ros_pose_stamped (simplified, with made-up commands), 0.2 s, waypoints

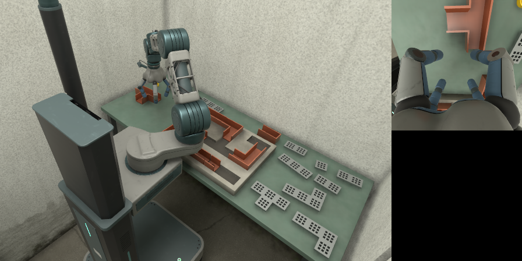R 412 304 90, 2 2 -100, 73 -68 1, 87, tips 0 -53 158, 53 0 158, 0 53 158, -53 0 157. Base. Camera -384 -527 857, 61 43 -66, 62 -78 6
pose: {position: {x: 0.4117, y: 0.3043, z: 0.0895}, orientation: {x: -0.917, y: -0.400, z: -0.013, w: 0.002}}
gripper: {position: 0.0873}
thumb: {thumb_x: 0.0000, thumb_y: -0.0531, thumb_z: 0.1576}
index: {index_x: 0.0531, index_y: 0.0000, index_z: 0.1576}
middle: {middle_x: 0.0000, middle_y: 0.0532, middle_z: 0.1575}
ring: {ring_x: -0.0534, ring_y: 0.0000, ring_z: 0.1574}
base: {forward: 0.0000, left: 0.0000, turn_left: 0.000}

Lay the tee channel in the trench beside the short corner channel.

pose: {position: {x: 0.4516, y: 0.3937, z: 0.0832}, orientation: {x: -0.921, y: -0.389, z: -0.039, w: 0.010}}
thumb: {thumb_x: 0.0000, thumb_y: -0.0533, thumb_z: 0.1576}
index: {index_x: 0.0535, index_y: 0.0000, index_z: 0.1577}
middle: {middle_x: 0.0000, middle_y: 0.0535, middle_z: 0.1575}
ring: {ring_x: -0.0537, ring_y: 0.0000, ring_z: 0.1575}
base: {forward: 0.0002, left: 0.0000, turn_left: 0.000}
